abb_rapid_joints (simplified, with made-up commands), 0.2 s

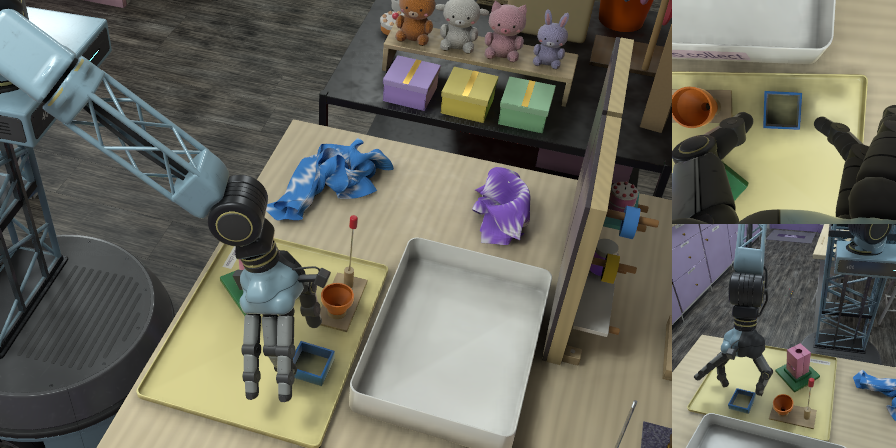R joints 60 55 45 96 123 -30 -73, 768 -366 850, 35 -4 -93, -10 -100 0, 84, tips 0 -55 176, 30 125 157, 0 53 178, -30 124 157. Torso joints 482. Base. Camera 1041 -1297 2029, -17 71 -69, 97 25 2
MoveAbsJ [60.4,54.9,44.6,96.3,123.3,-29.8,-72.9], v10, fine, tool0;
g_MoveTo 84.3;
Set_thumb [0.0,-54.8,175.8];
Set_index [30.3,124.7,156.9];
Set_middle [0.0,52.8,178.1];
Set_ring [-30.3,124.3,156.9];
Set_torso [481.7];
Set_base [0.0,0.0,0.0];

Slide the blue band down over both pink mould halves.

MoveAbsJ [59.8,55.6,44.0,95.7,122.8,-29.6,-72.5], v40, fine, tool0;
g_MoveTo 82.7;
Set_thumb [0.0,-52.8,175.8];
Set_index [30.3,124.3,157.0];
Set_middle [0.0,51.8,178.1];
Set_ring [-30.3,123.6,157.6];
Set_base [0.1,0.0,0.0];
